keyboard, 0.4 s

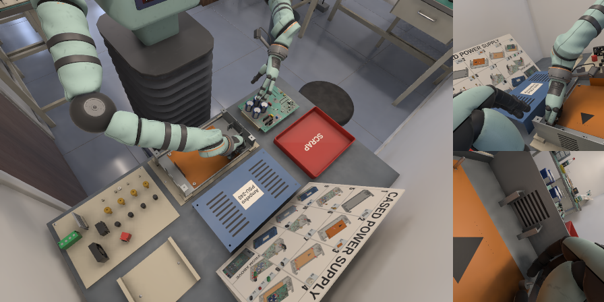R 97 729 386, 22 97 -12, 69 -7 72, 11, tips 14 23 91, 14 56 91, 6 36 62. L 149 578 553, -45 86 -24, -15 19 97, 80, tips 13 7 104, 18 -84 106, 3 -86 105. Base. Camera 731, 7 88 48, 100 -8 0

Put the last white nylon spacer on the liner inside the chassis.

R> a6 r55 s2 e1
